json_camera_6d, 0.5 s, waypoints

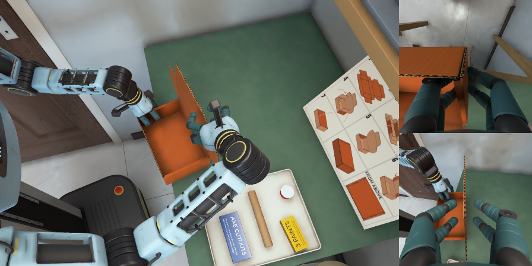R 13 -35 733, -33 -39 86, 91 -38 18, 28, tips 19 -22 131, 19 22 131, -19 22 131, -19 -22 131. L -153 -57 999, 32 37 87, -38 -79 48, 3, tips 19 8 130, 19 -11 131, -19 -10 131, -19 9 130. Base. Camera 901, -4 -43 -90
{"right": {"position": [0.013, -0.035, 0.733], "rotation": [-0.259, -0.835, -0.486, 0.906, -0.384, 0.176], "gripper": 0.028, "thumb": [0.019, -0.022, 0.131], "index": [0.019, 0.022, 0.131], "middle": [-0.019, 0.022, 0.131], "ring": [-0.019, -0.022, 0.131]}, "left": {"position": [-0.153, -0.057, 0.999], "rotation": [-0.870, 0.481, 0.112, -0.377, -0.793, 0.479], "gripper": 0.003, "thumb": [0.019, 0.008, 0.130], "index": [0.019, -0.011, 0.131], "middle": [-0.019, -0.010, 0.131], "ring": [-0.019, 0.009, 0.130]}, "base": [0.000, 0.000, 0.000]}

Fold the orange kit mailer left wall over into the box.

{"right": {"position": [0.012, -0.035, 0.733], "rotation": [-0.259, -0.834, -0.487, 0.906, -0.384, 0.176], "gripper": 0.012, "thumb": [0.019, -0.014, 0.131], "index": [0.019, 0.013, 0.131], "middle": [-0.019, 0.010, 0.131], "ring": [-0.019, -0.013, 0.131]}, "left": {"position": [-0.153, -0.057, 0.998], "rotation": [-0.869, 0.481, 0.113, -0.377, -0.793, 0.479], "gripper": 0.000, "thumb": [0.019, -0.015, 0.116], "index": [0.019, 0.023, 0.108], "middle": [-0.019, 0.024, 0.108], "ring": [-0.019, -0.023, 0.108]}, "base": [0.000, 0.000, 0.000]}
